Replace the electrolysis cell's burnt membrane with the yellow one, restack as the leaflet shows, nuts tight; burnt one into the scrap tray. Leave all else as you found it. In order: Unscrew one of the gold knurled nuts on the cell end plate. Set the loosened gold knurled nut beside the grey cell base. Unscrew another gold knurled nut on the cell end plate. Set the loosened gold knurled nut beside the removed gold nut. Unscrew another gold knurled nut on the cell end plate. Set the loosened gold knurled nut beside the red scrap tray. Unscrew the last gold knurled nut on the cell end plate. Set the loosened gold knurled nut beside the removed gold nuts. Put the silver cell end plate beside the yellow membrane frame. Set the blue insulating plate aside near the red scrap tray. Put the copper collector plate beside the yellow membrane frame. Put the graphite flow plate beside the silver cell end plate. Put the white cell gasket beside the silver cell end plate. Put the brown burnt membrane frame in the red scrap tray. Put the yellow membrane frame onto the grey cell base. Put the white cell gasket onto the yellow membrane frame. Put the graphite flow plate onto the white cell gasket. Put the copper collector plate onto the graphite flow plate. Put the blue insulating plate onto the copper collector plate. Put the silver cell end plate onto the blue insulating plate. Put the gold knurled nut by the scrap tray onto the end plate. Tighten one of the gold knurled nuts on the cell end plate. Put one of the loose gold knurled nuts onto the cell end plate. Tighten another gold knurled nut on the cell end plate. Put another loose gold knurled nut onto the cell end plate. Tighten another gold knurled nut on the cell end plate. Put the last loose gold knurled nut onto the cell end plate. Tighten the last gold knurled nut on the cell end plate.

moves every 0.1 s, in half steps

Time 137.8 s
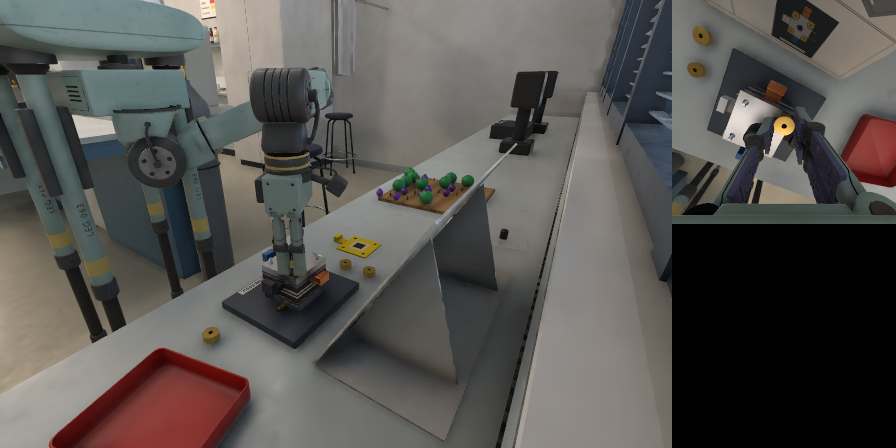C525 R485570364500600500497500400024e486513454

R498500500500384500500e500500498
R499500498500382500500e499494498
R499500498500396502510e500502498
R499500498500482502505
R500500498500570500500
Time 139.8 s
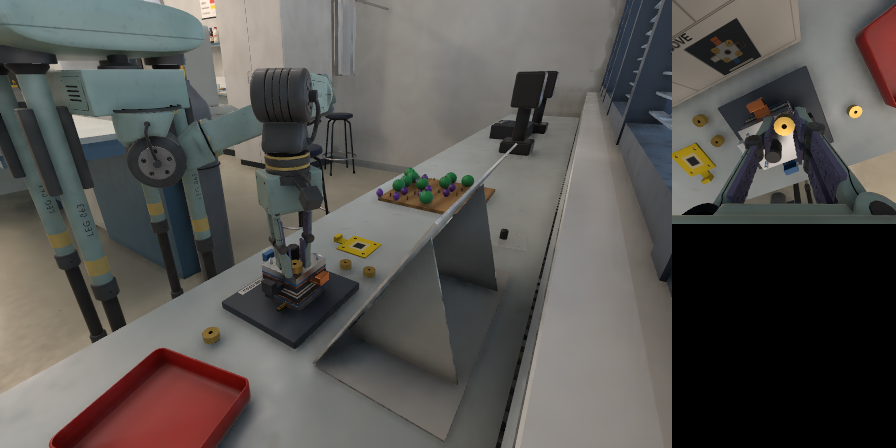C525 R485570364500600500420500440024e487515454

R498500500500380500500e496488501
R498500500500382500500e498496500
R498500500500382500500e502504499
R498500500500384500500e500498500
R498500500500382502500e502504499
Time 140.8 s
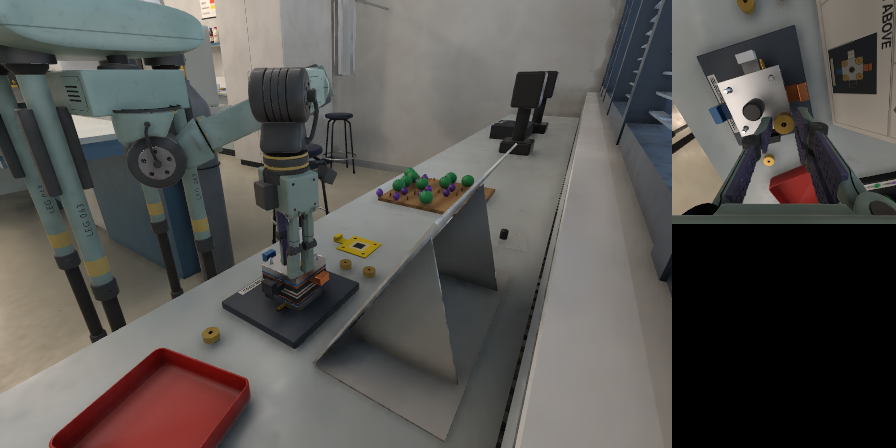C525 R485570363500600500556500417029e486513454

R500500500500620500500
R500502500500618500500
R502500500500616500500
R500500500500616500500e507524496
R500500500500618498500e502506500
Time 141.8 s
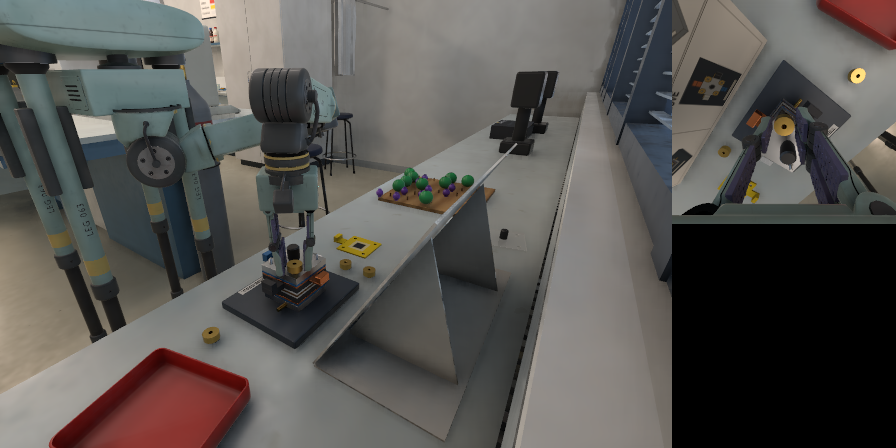C525 R485570363500600500400500504029e489524453

R500500500500428500500
R500500500500390500500
R500500500500384500500
R500498502500382500496
R500498502500384500500e493482503
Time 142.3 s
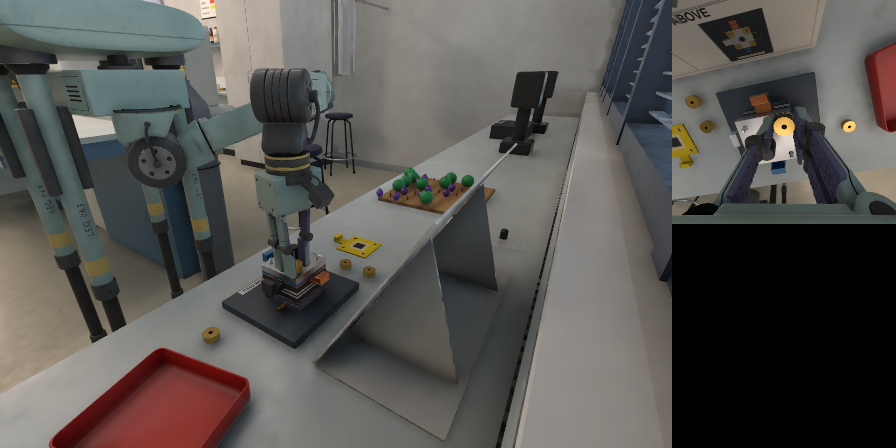C525 R485570364500600500435500424024e486513454

R498498500500382500500e498492500
R498498500500382500500e502504499
R498500500500382500500e498496500
R498500500500380500500e502506499
R498500500500382500500e500500498
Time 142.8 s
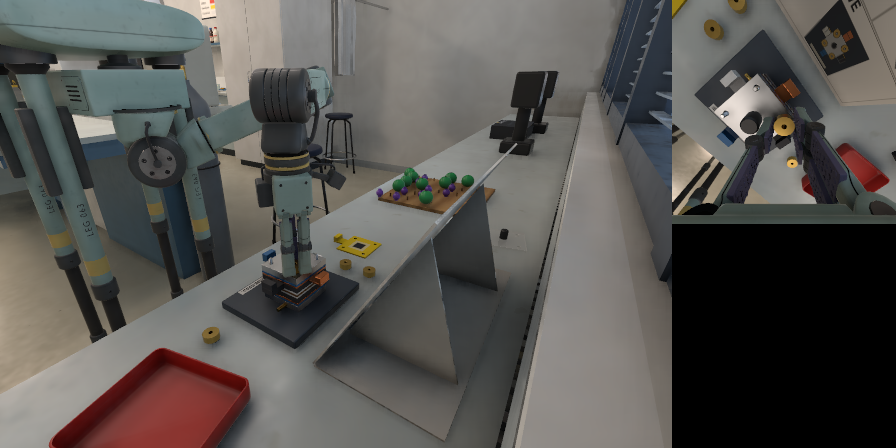C525 R485570364501600500540500409024e486513454

R499500498500390502500
R499500498500434502500
R499500498500476500500
hold
hold
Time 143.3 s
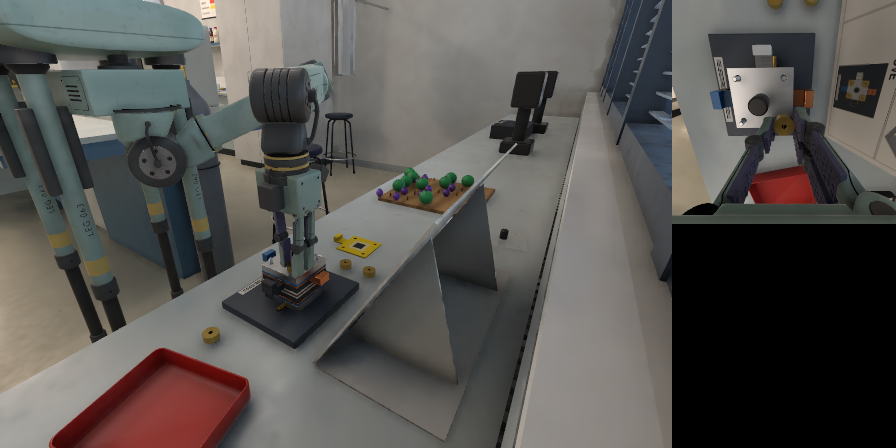C525 R485570364500600501581500442024e484509454

R500500500500500500500
hold
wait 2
R499500498500552500510
R499500498500602502505
R500500500500620502500
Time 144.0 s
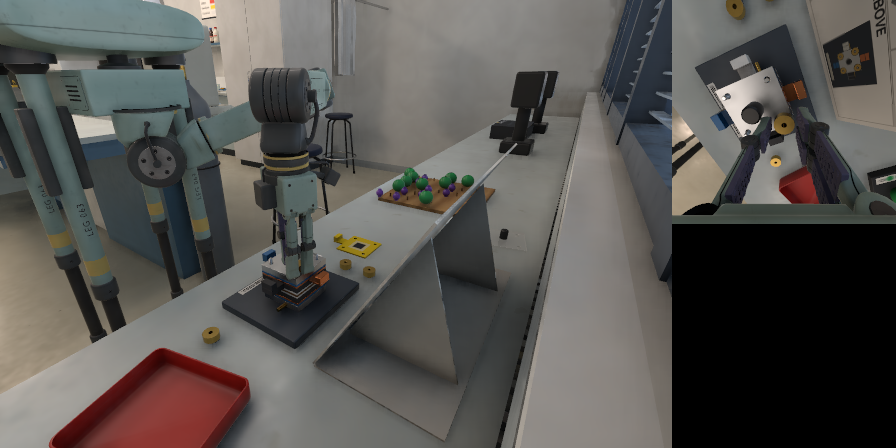C525 R485570364500600500545500411030e486513454

R502500500498618500500
R500500500500618500500e515546495
R500500500500618498500
R500502500500618500500e507522496
R500500500500618500500e500500498
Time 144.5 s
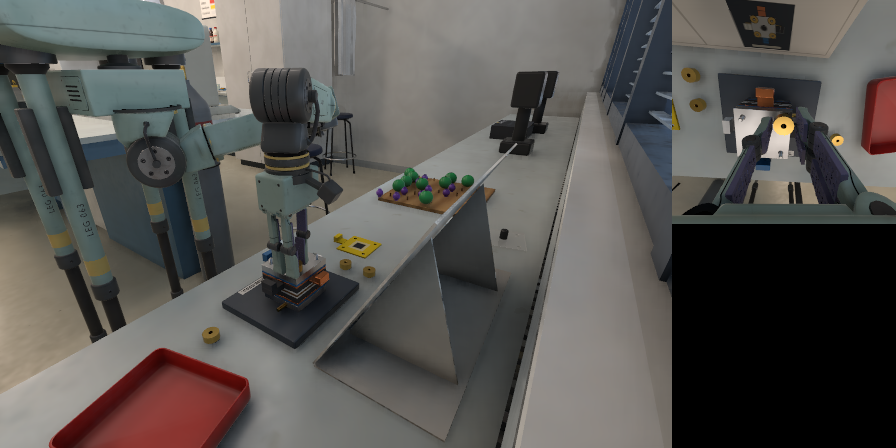C525 R485570364500600500440500420029e489523453

R500500500500618500500
R502500500500620500500e500500500
R500500498500618500500e500498500
R500500500500600500492e500498500
R500500500500516500500
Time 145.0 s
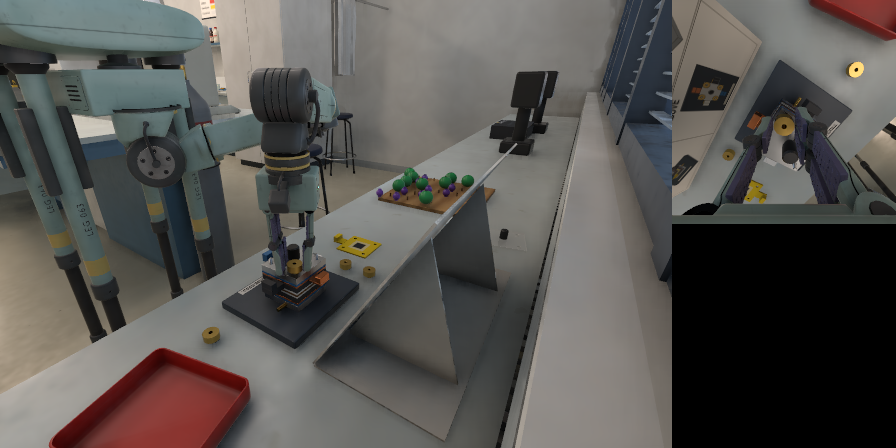C525 R485570364500600500400500505026e489524453

R500500500500430500500
R500500500500390500500
R500500500500380500500
R500500500500382500496
R500500500500384500500e489472502
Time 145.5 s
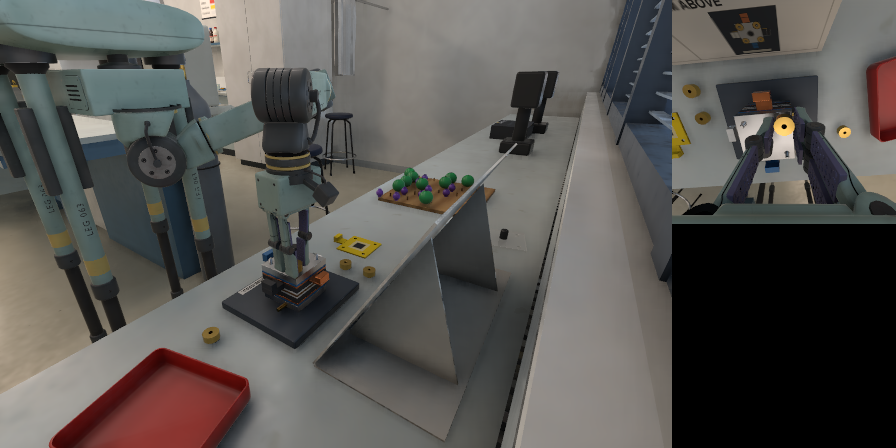C525 R485570364500600500444500417024e486514454

R498500500500384500500e494486501
R498500500500382500500e502506499
R498500500500382500500e500502498
R498500500500382500500e503506497
R498500500500382500500e500500500
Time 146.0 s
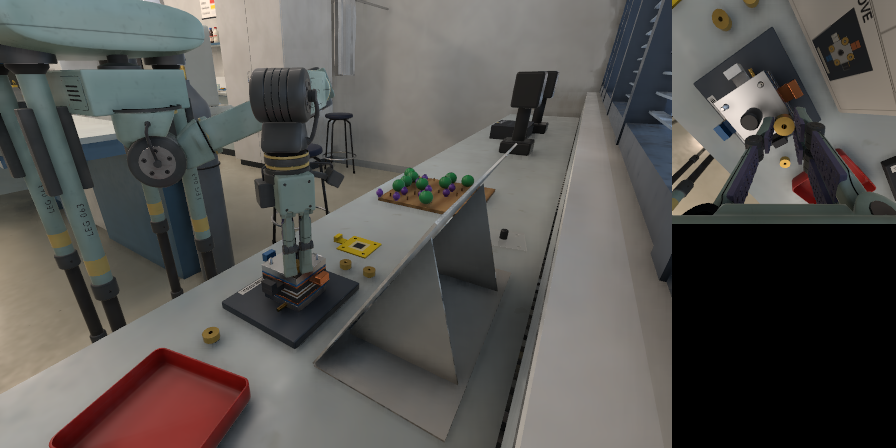C525 R485570364500600500551500414024e486513454

R499500498500400500510
R499500498500482500505
R499500498500570502500
R502500500500610500500
R502500500500618500500
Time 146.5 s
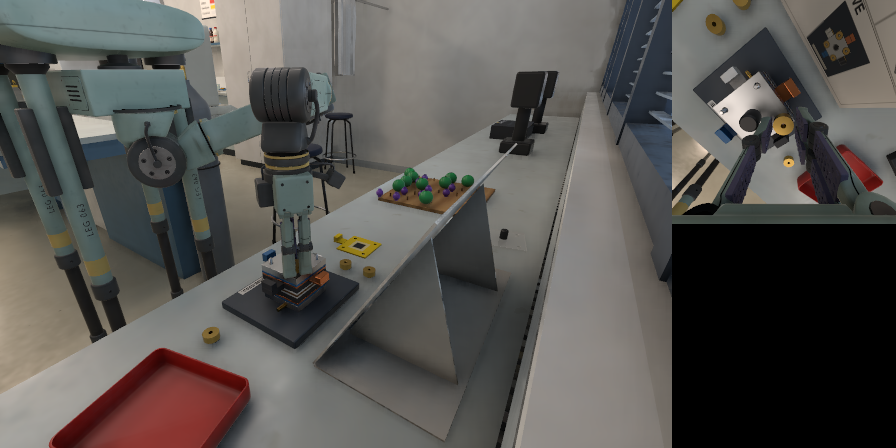C525 R485570364500600500524500403029e487516454

R500500500502618500500e516544493
R502500500500618500500
R500502500500618500500e507522497
R500502500500618498500e501500496
R500500500500618498500
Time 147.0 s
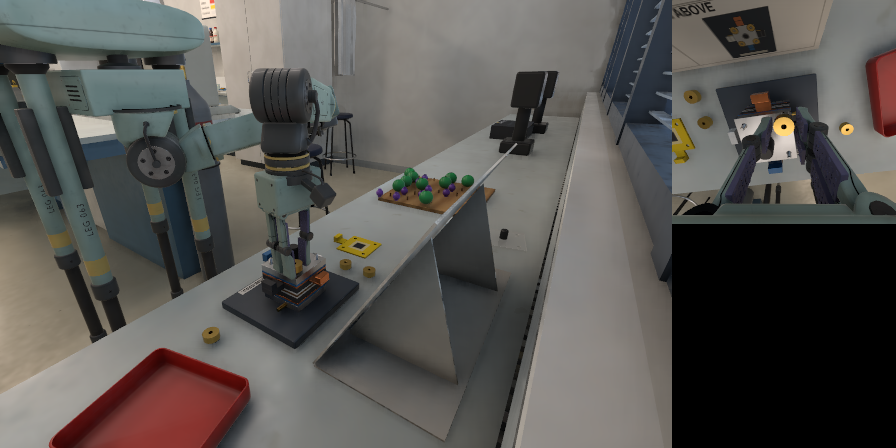C525 R485570364500600500423500436029e489523453

R500500500500618500500e500500500
R500500500500618502500e500500500
R500500500500600500492e500500500
R500500498500518500500
R500500500500430500500
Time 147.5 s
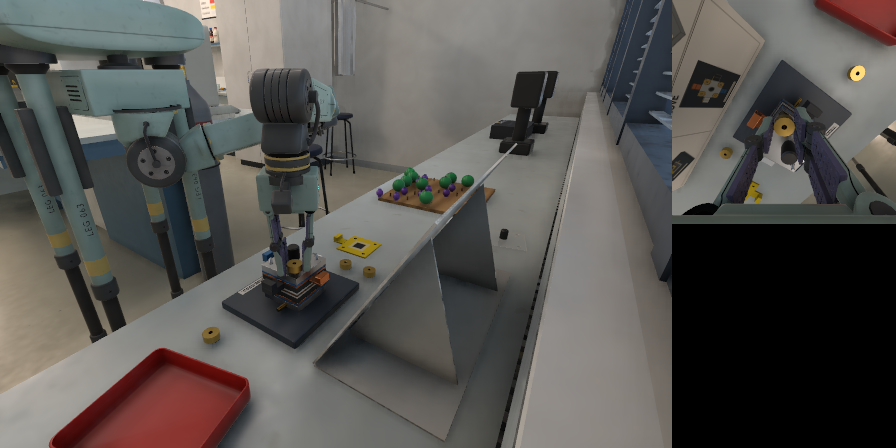C525 R485570363500600500400500491025e489523453

R500498502500388500500
R500498502500382500500
R500498502500382500496
R498498501500382500500e489472502
R498498500500380500500e494484501
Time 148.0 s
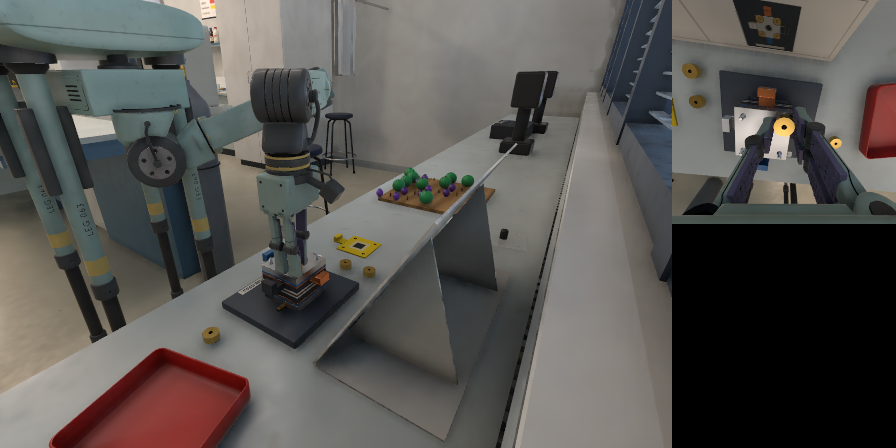C525 R485570364500600500464500407024e486513454

R498498500500380500500e499496498
R498498500500382500500e500500498
R498498500500384500500e505510497
R498500500500382500500e500500498
R499500498500396502510
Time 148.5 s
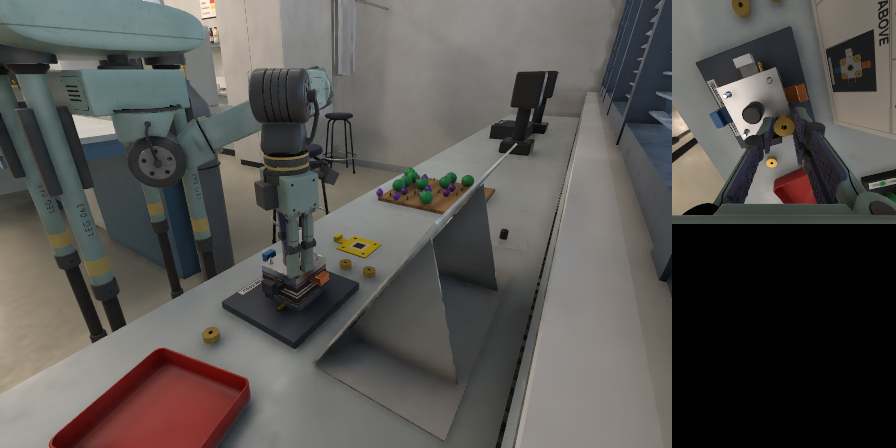C525 R485570364500600500567500426024e486513454

R499498498500470502505
R498500500500544500500
R500502500500582500500
R502500500500590500500
R502500500500590500500e513538497
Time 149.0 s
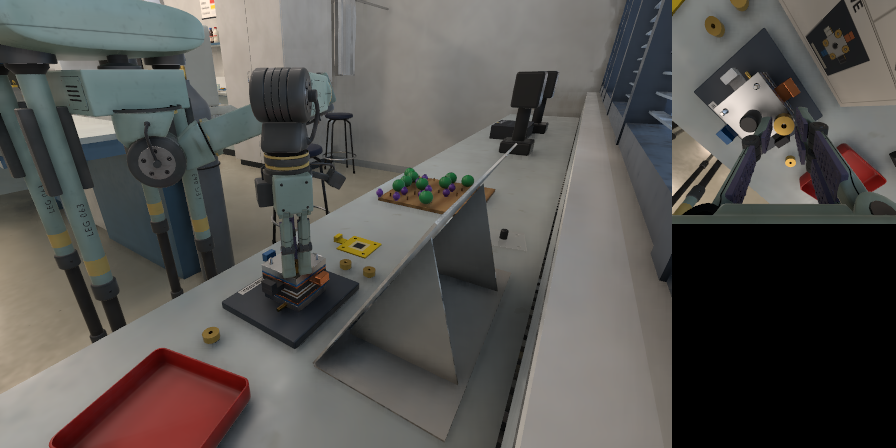C525 R485570364500600500524500403029e487516454

R500500500500588500500
R500500500500588500500
R500500500500576500488
R500500500500514500500
R500500500500446500500
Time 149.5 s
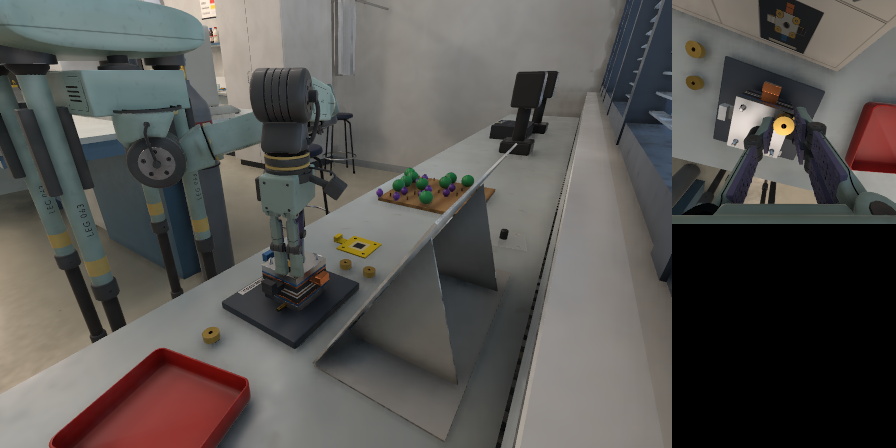C525 R485570364500600500479500402025e489522453

R500500500500416498500e493474504
R500500500500410500500
R500500500500410500500
R500498500500410500500
R498498500500410500492
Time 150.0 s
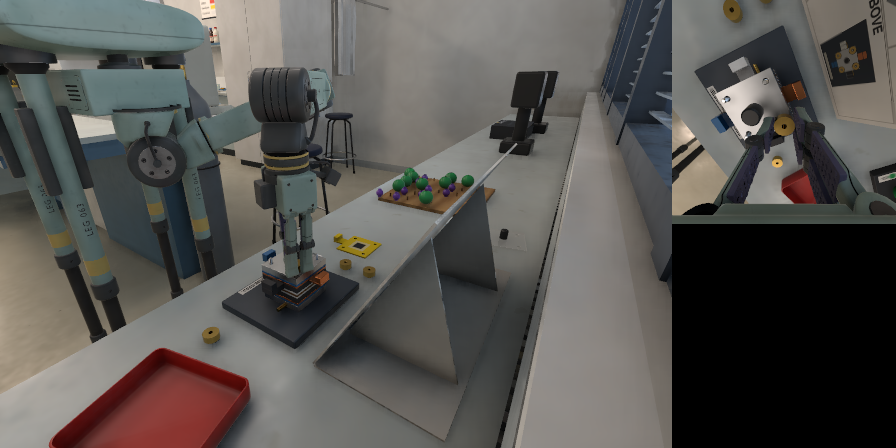C525 R485570364500600500559500420024e486514454

R500498500500420500500
R500496500500450500500e494486501
R500492500
hold
R500498500500500500500
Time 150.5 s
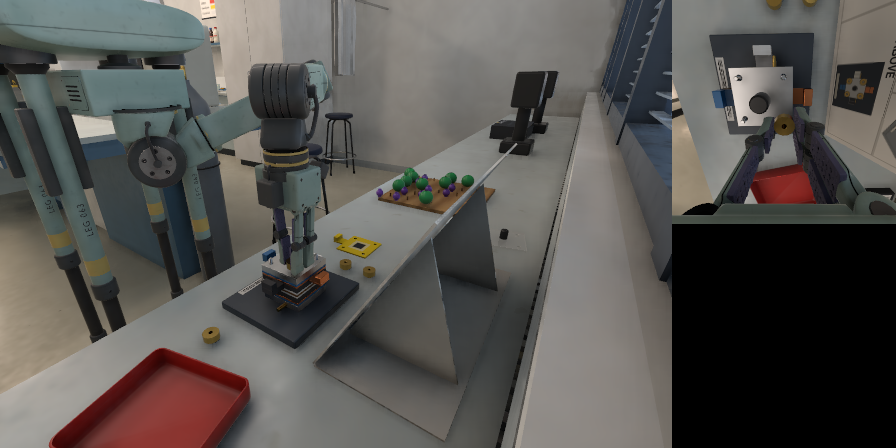C525 R485569364500600500581500441024e484509454

hold
hold
R500486500
R500472500
R503462507500502500500
R504460519500506500500
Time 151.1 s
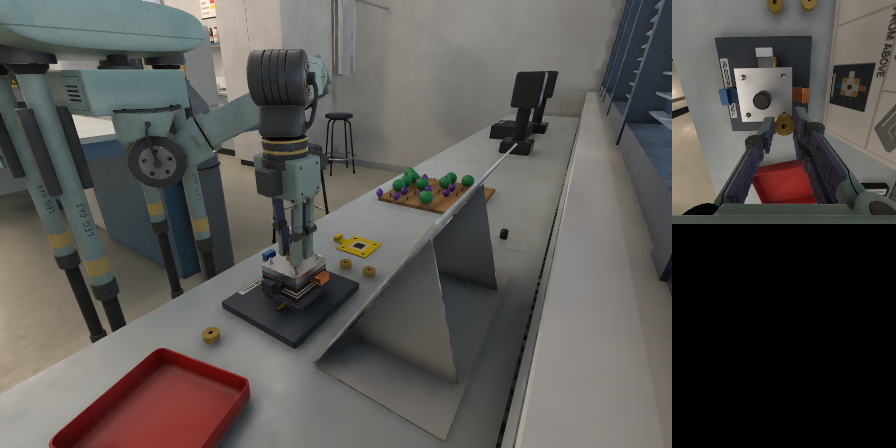C525 R485564364500600500581500441024e483507454

R511472550500512500500
R519492578500518500500
R524512600500524502500
R527530613501528502500e467554599
R527554613502528500500e461566598
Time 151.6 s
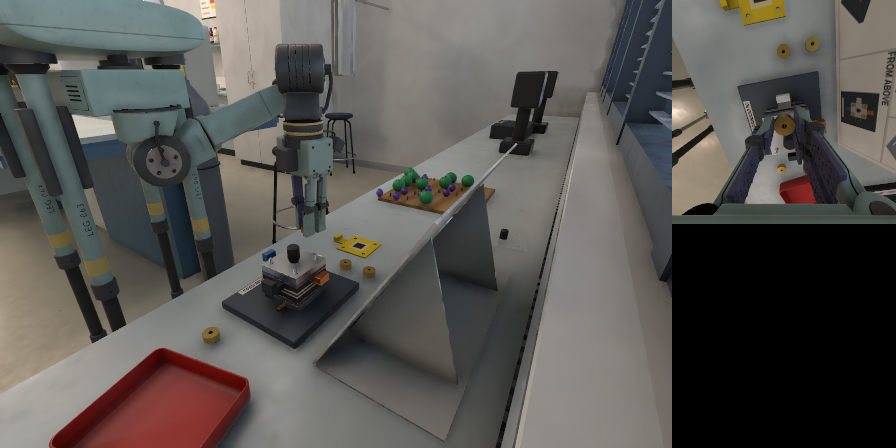C525 R490563386500600499568500427024e476514475

R525574611502528499500e453570594
R519582593502522500500
R516584572502516500500
R509582541502510499500
R503570515500504498500
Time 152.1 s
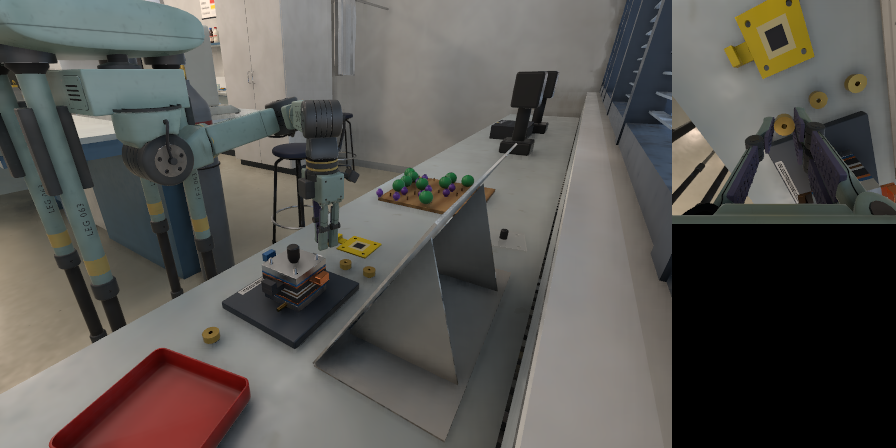C525 R495585408500600500554500416024e465531493

R500546502
R500524500
R500510500500500500500
R500504500
hold
hold
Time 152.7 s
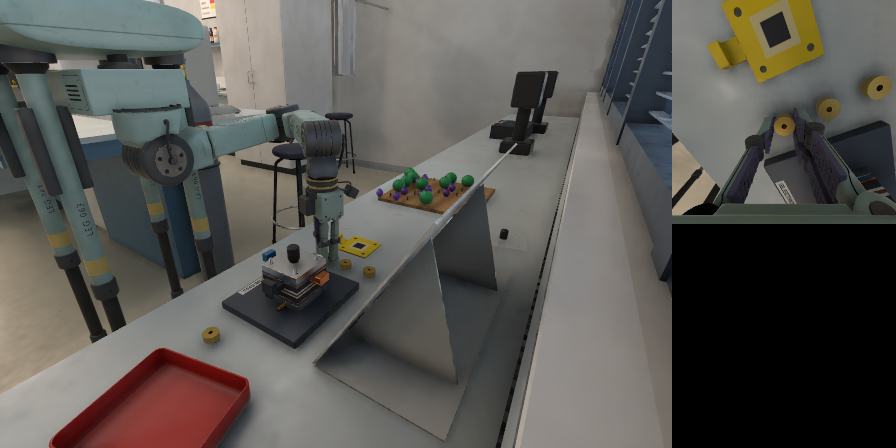C525 R495592409500600500553500415024e465534494

R500500500500500500512
hold
hold
hold
hold
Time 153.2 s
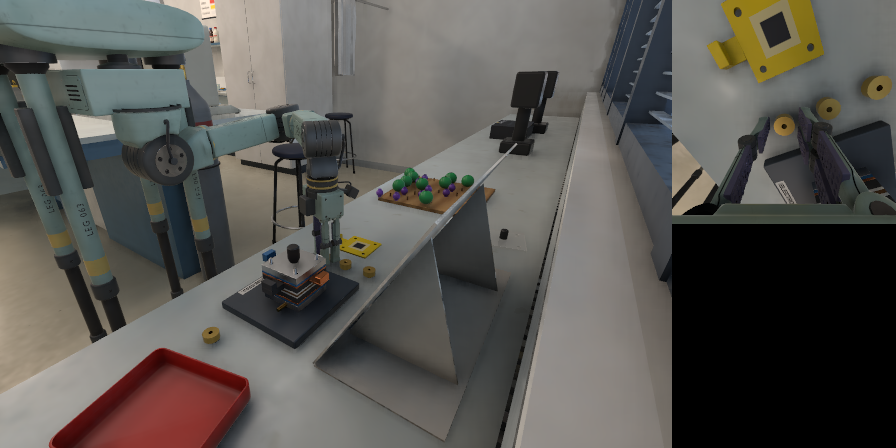C525 R495592409500600500553500415036e465534494

hold
R500494500
R500486500
R499462496500502500500
R498432489500504500500
R491410469500510500500e519460474
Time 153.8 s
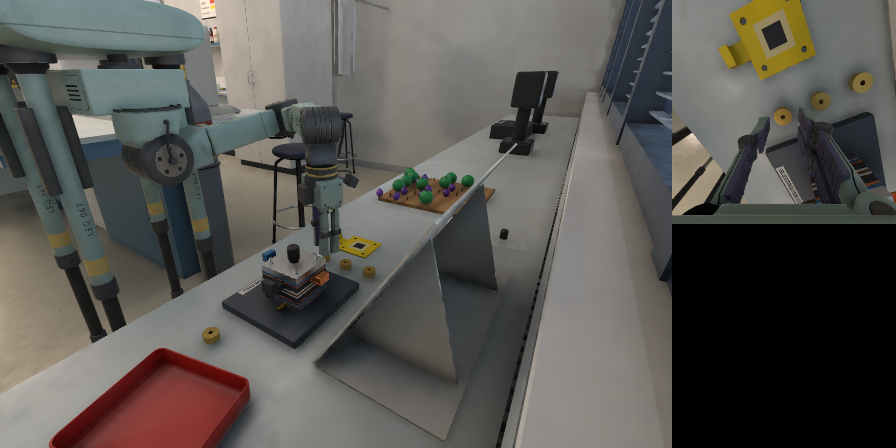C525 R495583408500600500552500415036e466530493

R479402440500518500500
R469410413500526500500
R463428395500532500500
R464456393501534502497
R466482402500532502500
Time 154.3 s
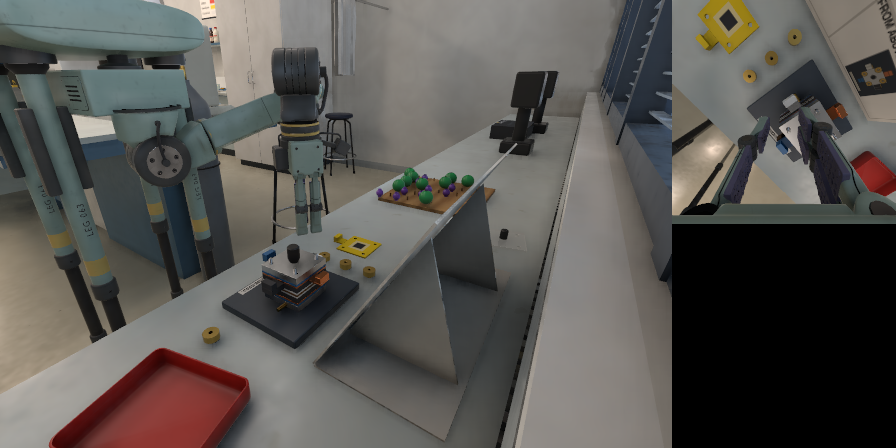C525 R487562385500600501530500404035e478517473

R475496424498524500500
R485502458498512500500
R494506482500504500500
R499508496e507512496
R500508500e504512501
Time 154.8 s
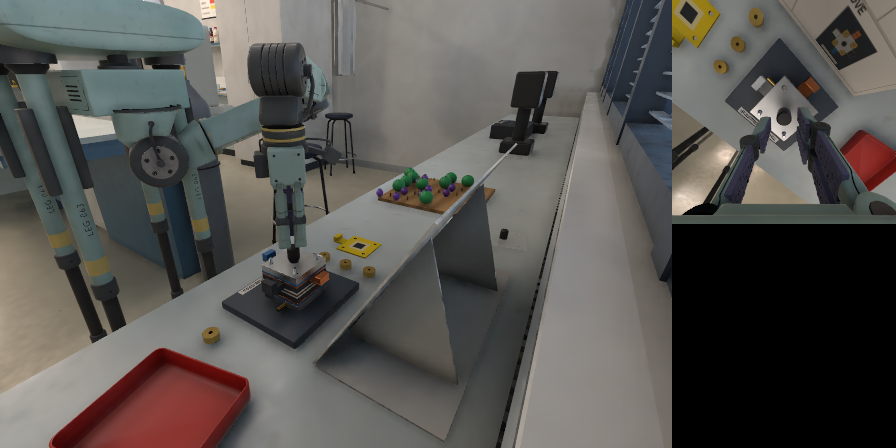C525 R483563374500600501518501402033e484516462

hold
hold
hold
R500512500
R500524500
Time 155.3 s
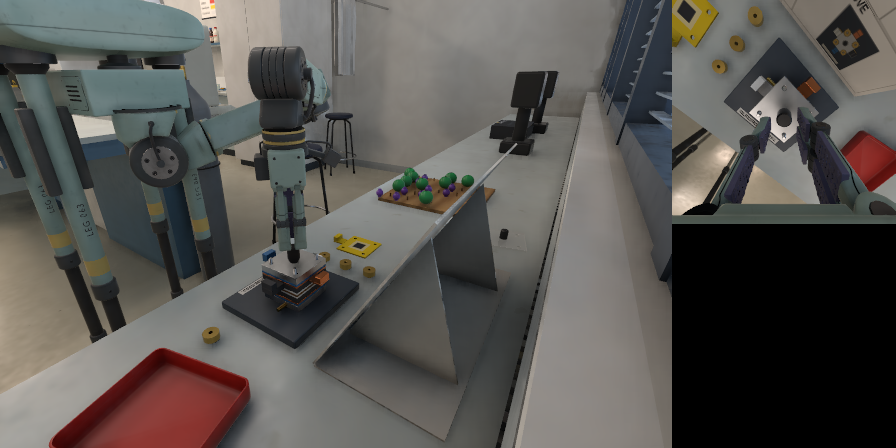C525 R483564374500600500518500402033e484517463

R500528500
R500526500
R500516500
R500506500
hold
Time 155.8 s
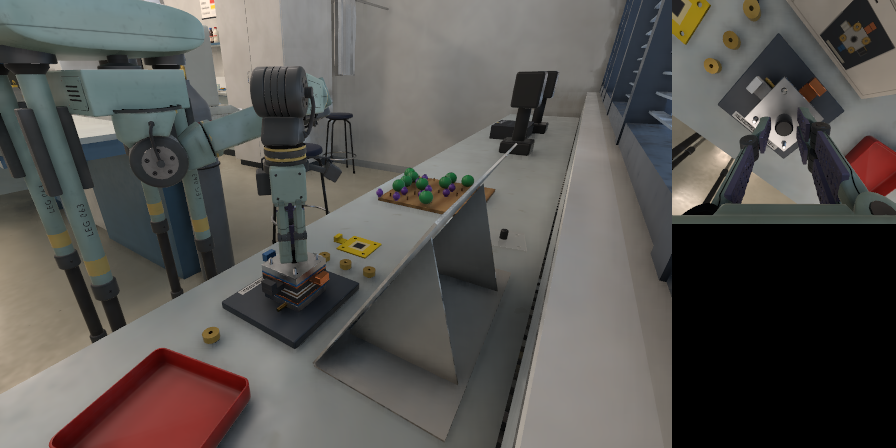C525 R483570373500600500518500402033e484519463

R500500500500502500467
hold
hold
hold
hold
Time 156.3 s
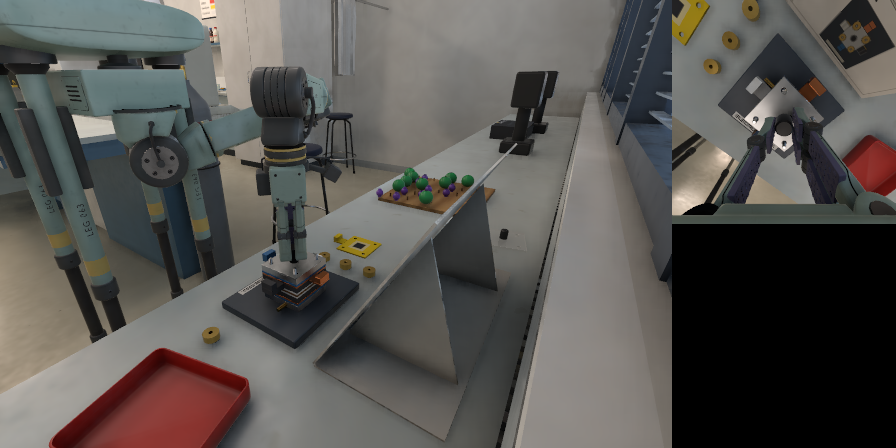C525 R483570374500600500517500402021e484519463

hold
hold
hold
hold
hold
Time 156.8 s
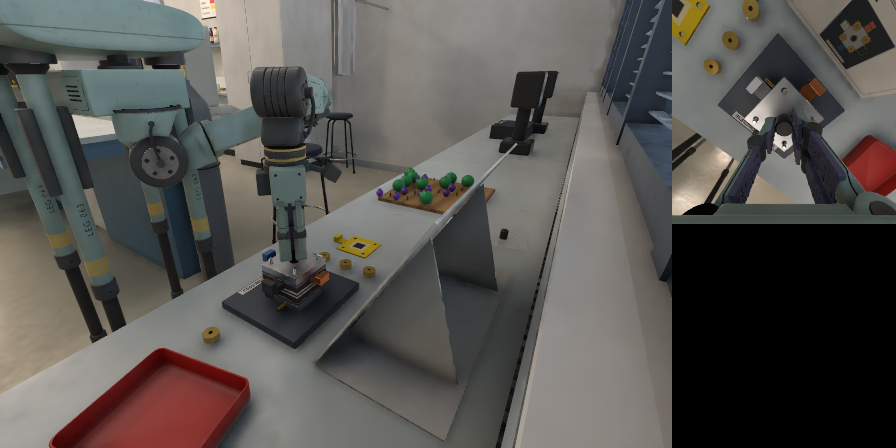C525 R483570374500600500518500402020e484519463

R500488500
R500474500
R505454505
R513442515
R534456541
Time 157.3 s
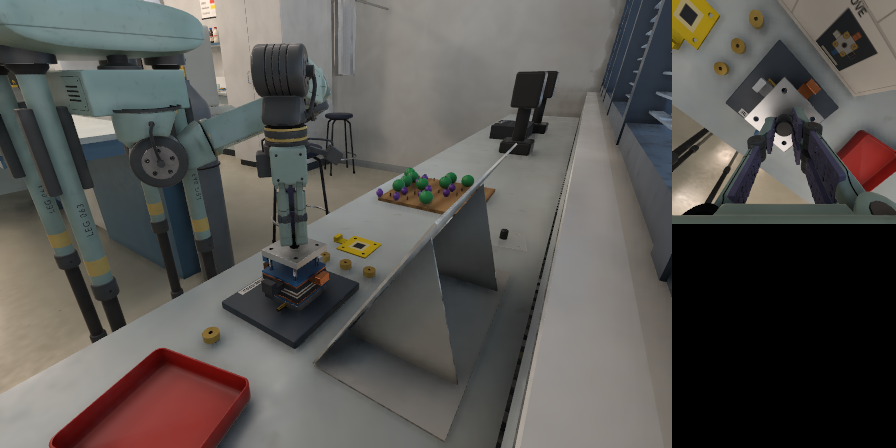C525 R484561375500600500518500402020e483516464

R553480562
R570494580e464504566
R574500585e458496564
R577498590e462504557
R578500588
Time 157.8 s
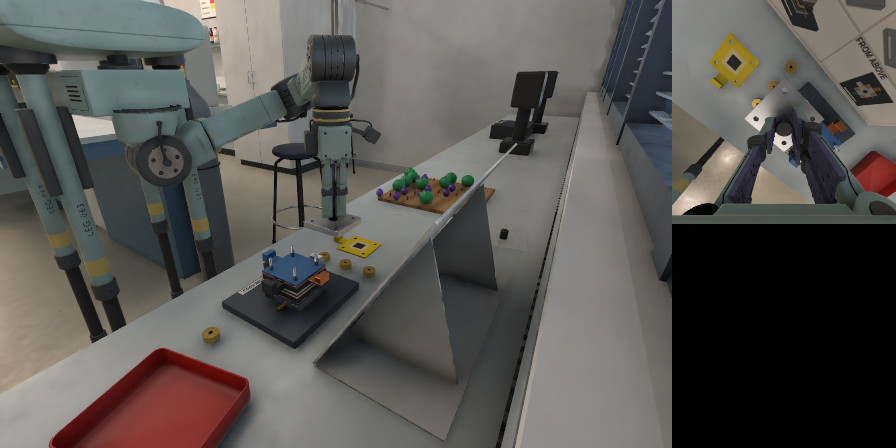C525 R502558396500600500517500402020e474517480

R579506591e465498543
R577514590e465490537
R576536590e476516533
R577564590e487540530
R580580589
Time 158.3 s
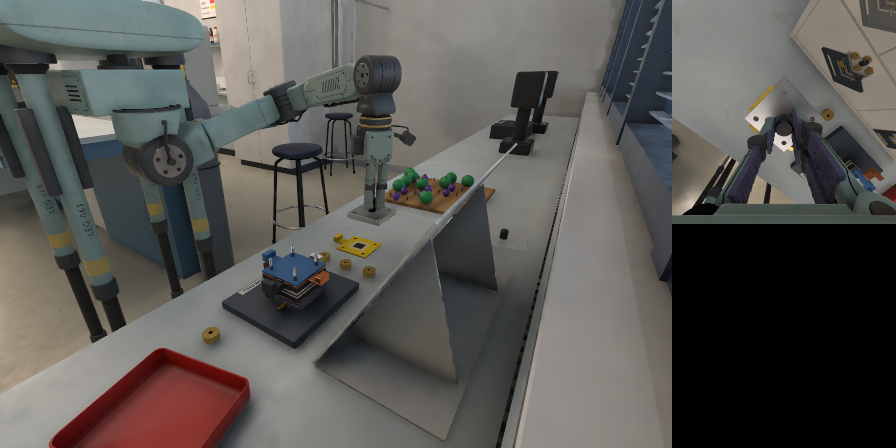C525 R524567421500600500517500402020e467521489

R574580585
R565578573
R550572557
R530548532
R513524513
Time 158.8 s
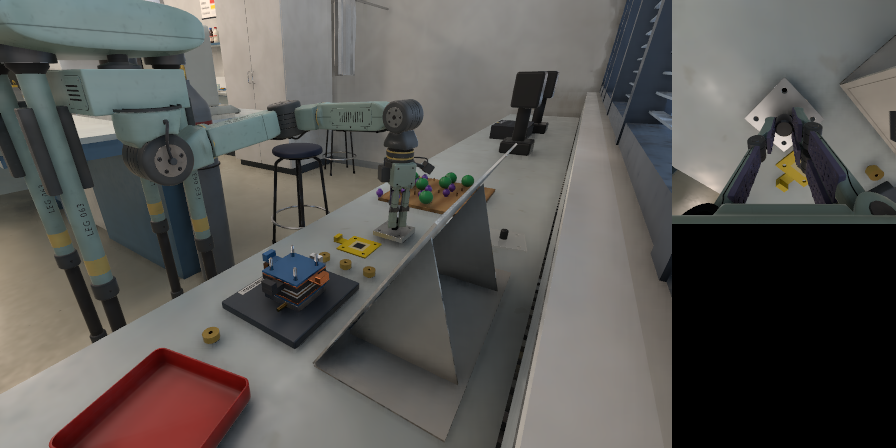C525 R539586439499600500518500402020e467532492

R504508501
R500504498
hold
hold
R500500500498500501514
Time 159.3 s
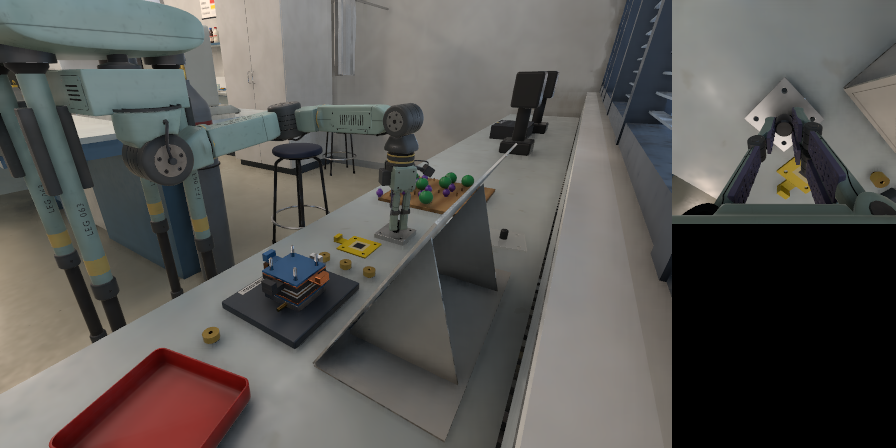C525 R540588439500600501517501402020e467533492

hold
hold
hold
hold
hold
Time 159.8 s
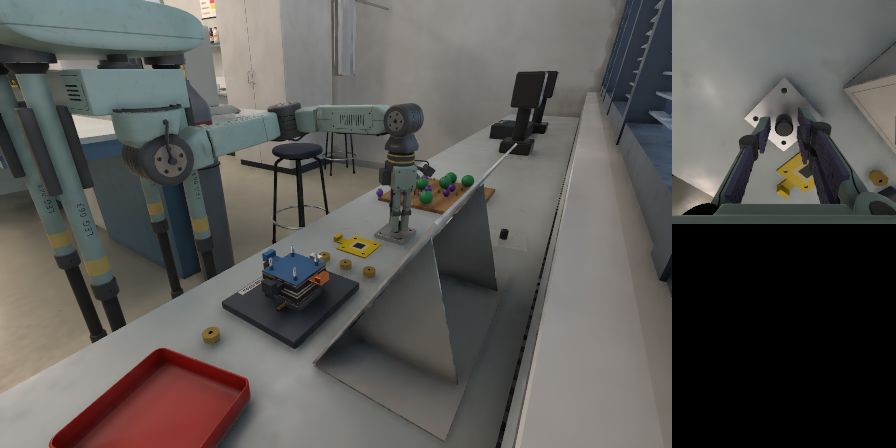C525 R540588439500600500517500402034e467533493

R500494500
R500482500
R491456494500506498500
R477426482500520500500
R455416463500544500500
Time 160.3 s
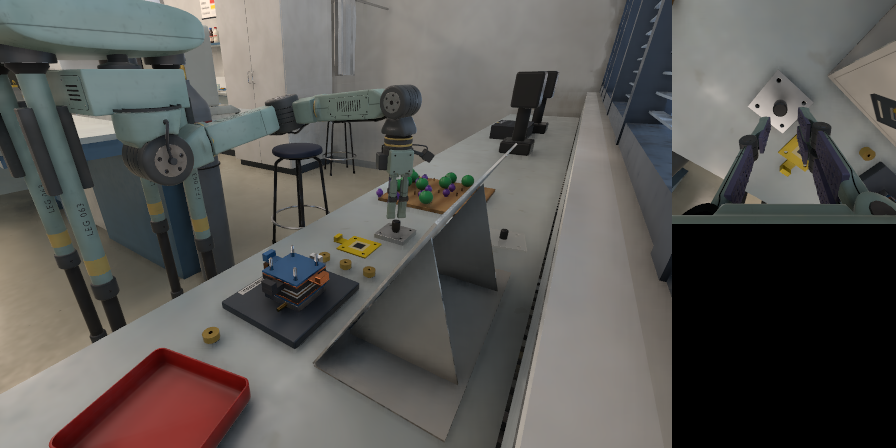C525 R536576437500600500507500400034e466528492

R430434440500570500500
R411460426502588500497e487468501
R402484419501596502500e492472498
R400498419500596502496
R398502417500598502500
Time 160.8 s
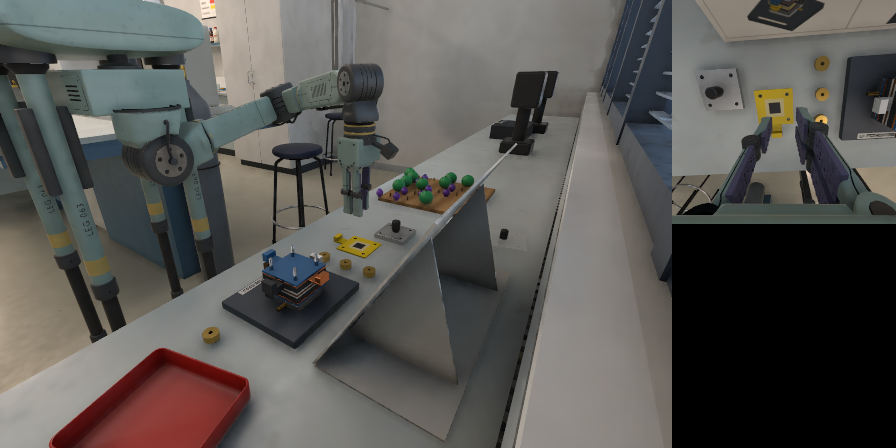C525 R511568416501600500430501429030e464521492

R398502417500600502500
R400500417499600504500
R400500417499598504497e535498463
R398502417500598502500
R403502422500594502500
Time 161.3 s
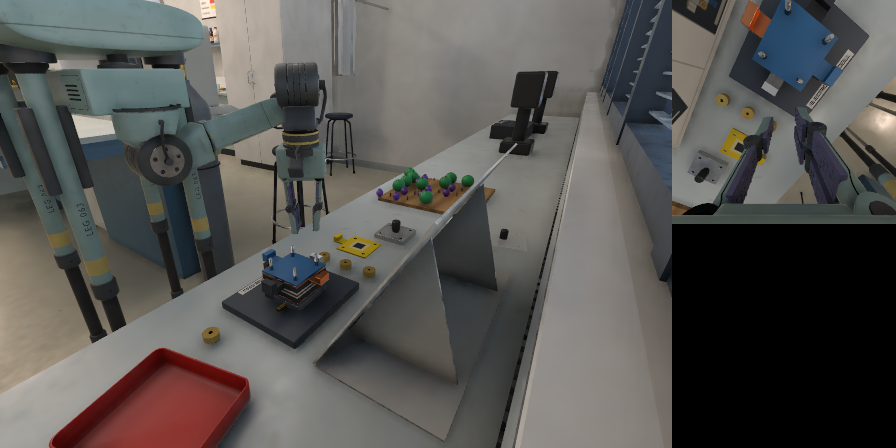C525 R484568394501600501401501513027e472522484

R407502425500592502500
R428502440500572502500
R453502462500544502500
R477504482498522501500
R491508494
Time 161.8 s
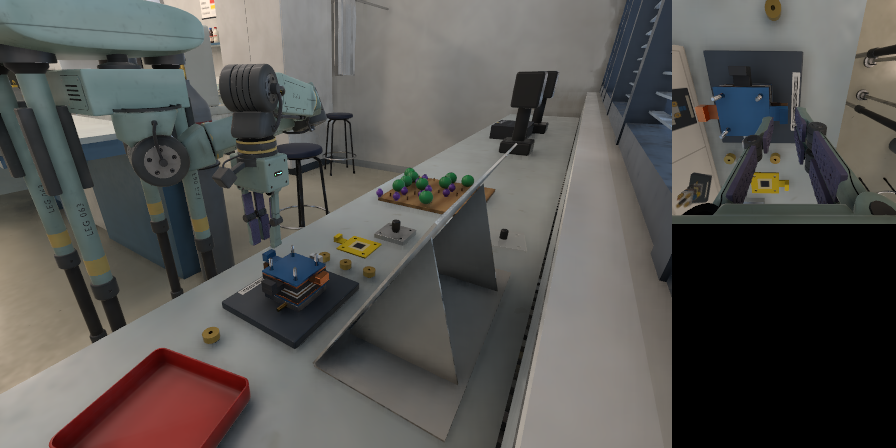C525 R470569382501600500418501557027e482524471

R499508498
hold
hold
R500500500
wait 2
R500510500
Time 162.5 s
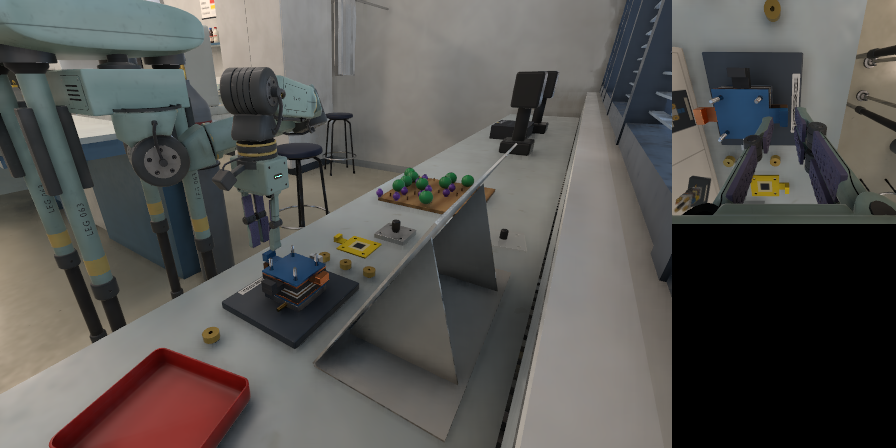C525 R470570382500600500418500557027e482524471

R500522500
R500526500
R500522500
R500514500
hold
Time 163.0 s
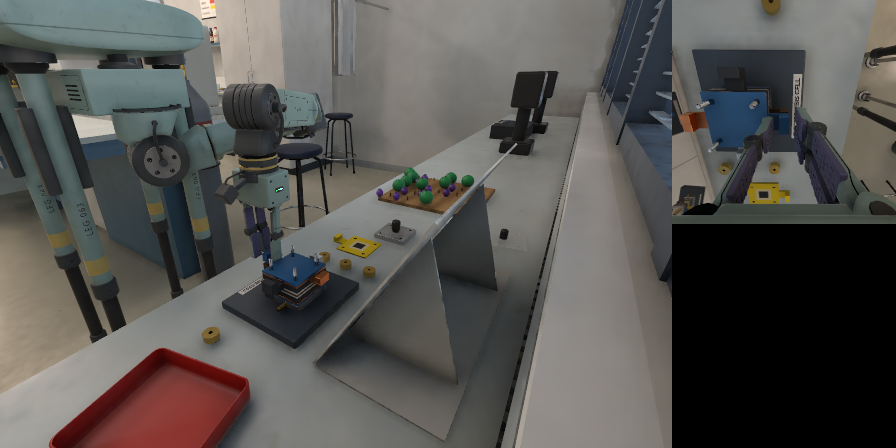C525 R470575382500600500418500557027e482527471

hold
R500498500500500500473
hold
R500500500
hold
